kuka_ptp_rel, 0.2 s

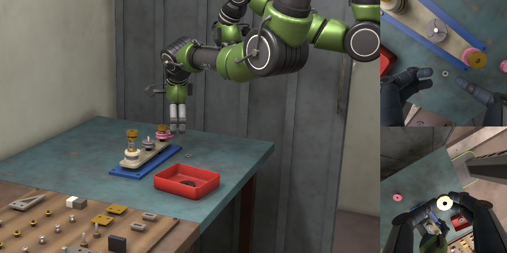R joints -3 -10 125 -13 -87 -157, 407 -219 221, -16 7 -98, -91 38 17, 18, tips 0 -18 143, 12 17 145, -12 18 145. L joints -31 13 73 24 -52 141, 510 -82 78, 0 0 -100, 48 -88 0, 36, tips 0 28 130, 12 -26 131, -12 -26 131. Torso joints 829. Base. Camera -99 1277 560, 37 -88 -30, -92 -39 2

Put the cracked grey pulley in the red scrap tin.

R: GRIP(3.4)
L: PTP_REL {A1 4.25, A2 2.02, A3 -0.67, A4 2.02, A5 -3.05, A6 -3.89}
L: GRIP(44.2)
